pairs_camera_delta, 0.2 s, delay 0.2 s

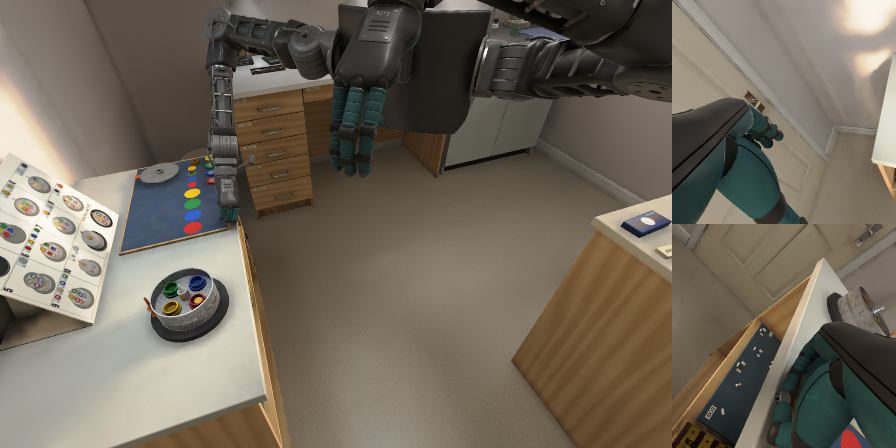R -322 -10 1045, -19 79 59, 31 62 -72, 4, tips 17 32 106, 18 58 107, 6 43 73, -10 40 65. L 31 -105 414, 4 74 67, 42 -62 66, 96, tips 15 12 123, 21 -106 124, 4 -106 125, -13 -107 122. Base. Camera 1537, -4 -74 -67

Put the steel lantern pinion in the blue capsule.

R: position x=-1 y=-12 z=-11 grip=-4 thumb thumb_x=+1 thumb_y=+4 thumb_z=-1 index index_x=+1 index_y=-3 index_z=-1 middle middle_x=+0 middle_y=+0 middle_z=-4 ring ring_x=+0 ring_y=+1 ring_z=-3 | L: position x=+0 y=+0 z=+0 | base forward=+0 left=+0 turn_left=+0.0
